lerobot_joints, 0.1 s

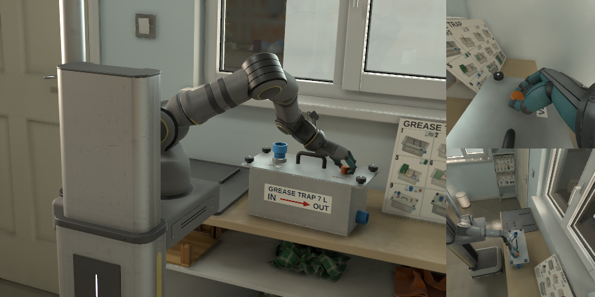R joints 82 57 62 109 -124 62 166, 479 -345 170, 61 -21 -77, -31 -95 1, 19, tips 14 23 104, 16 55 105, 3 55 105. Torso joints 575. Base. Camera -1167 -706 692, 88 39 -28, 42 -91 3
{"j1.pos": 82.0, "j2.pos": 57.2, "j3.pos": 61.8, "j4.pos": 109.4, "j5.pos": -124.3, "j6.pos": 62.1, "j7.pos": 166.4, "grip.pos": 24, "thumb_x.pos": 14.3, "thumb_y.pos": 23.1, "thumb_z.pos": 104.3, "index_x.pos": 16.0, "index_y.pos": 55.0, "index_z.pos": 105.3, "middle_x.pos": 2.9, "middle_y.pos": 54.9, "middle_z.pos": 104.7, "t1.pos": 575.4, "forward.pos": 0.0, "left.pos": 0.0, "turn_left.pos": 0.0}

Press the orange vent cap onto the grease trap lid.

{"j1.pos": 82.1, "j2.pos": 57.3, "j3.pos": 61.9, "j4.pos": 109.5, "j5.pos": -124.3, "j6.pos": 62.0, "j7.pos": 166.5, "grip.pos": 26, "thumb_x.pos": 14.2, "thumb_y.pos": 22.8, "thumb_z.pos": 104.2, "index_x.pos": 16.0, "index_y.pos": 55.2, "index_z.pos": 105.1, "middle_x.pos": 3.2, "middle_y.pos": 55.8, "middle_z.pos": 104.8, "t1.pos": 575.4, "forward.pos": 0.0, "left.pos": 0.0, "turn_left.pos": 0.0}
